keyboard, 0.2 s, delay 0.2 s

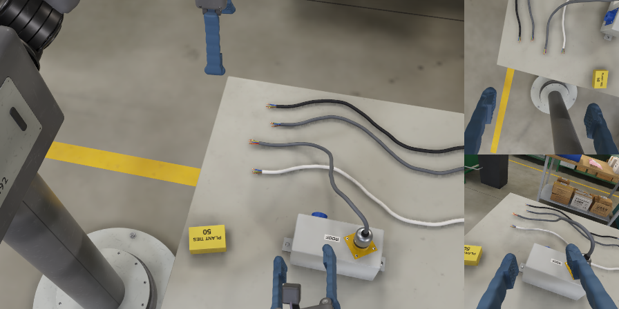R 77 899 287, 9 48 87, 93 -36 10, 69. L -57 750 649, 0 100 0, -13 0 -99, 124. Camera 1110, -4 87 48, 100 5 0

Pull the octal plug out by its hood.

R> d24 f20 w7 i7 e8 j4
